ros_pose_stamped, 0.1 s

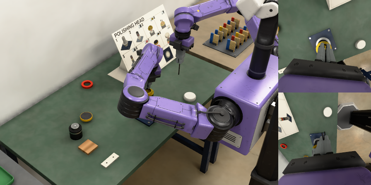R 417 -70 257, 0 0 -100, -100 -6 0, 3. L 499 63 155, 22 -14 -96, -55 -83 0, 7. Base. Camera -302 1155 1215, 47 -61 -63, -79 -62 1
right_pose: {position: {x: 0.4169, y: -0.0705, z: 0.2573}, orientation: {x: 0.729, y: -0.685, z: 0.000, w: 0.001}}
right_gripper: {position: 0.0033}
left_pose: {position: {x: 0.4993, y: 0.0630, z: 0.1548}, orientation: {x: 0.949, y: -0.287, z: 0.127, w: 0.038}}
left_gripper: {position: 0.0074}
base: {forward: 0.0000, left: 0.0000, turn_left: 0.000}

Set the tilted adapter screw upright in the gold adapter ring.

right_pose: {position: {x: 0.4169, y: -0.0704, z: 0.2574}, orientation: {x: 0.729, y: -0.685, z: -0.001, w: 0.001}}
right_gripper: {position: 0.0003}
left_pose: {position: {x: 0.5017, y: 0.0610, z: 0.1521}, orientation: {x: 0.956, y: -0.289, z: 0.044, w: 0.012}}
left_gripper: {position: 0.0069}
base: {forward: 0.0002, left: 0.0000, turn_left: 0.000}
